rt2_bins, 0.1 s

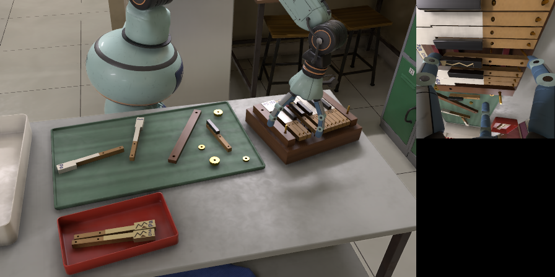R 399 -387 83, -21 -3 -98, -2 -100 3, 142, tips 0 -89 143, 69 42 145, -63 37 148. Base. Camera 192 -1398 818, -2 78 -63, 100 4 1

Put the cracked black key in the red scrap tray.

0 128 127 128 128 128 128 33 128 131 128 124 126 129 132 126 129 128 128 128
